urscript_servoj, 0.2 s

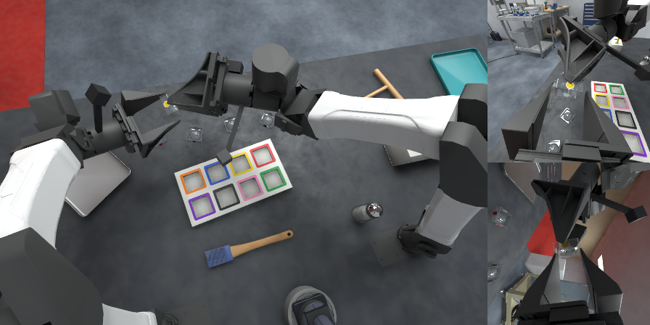R joints 38 27 102 -32 69 68, 461 135 190, 51 85 -11, -24 27 93, 39. L joints -5 18 108 28 20 105, 459 157 185, 22 -93 -30, -96 -16 -22, 59. Camera 173 116 644, 29 -14 -95, -31 -95 4
servoj([0.6572, 0.4737, 1.7791, -0.5644, 1.2025, 1.1786]) # right
rq_move(123) # right
servoj([-0.0794, 0.3158, 1.8799, 0.4804, 0.3420, 1.8280]) # left
rq_move(54) # left

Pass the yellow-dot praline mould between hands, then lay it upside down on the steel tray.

rq_move(133) # right
servoj([-0.0784, 0.3158, 1.8878, 0.4696, 0.3459, 1.8380]) # left
rq_move(68) # left
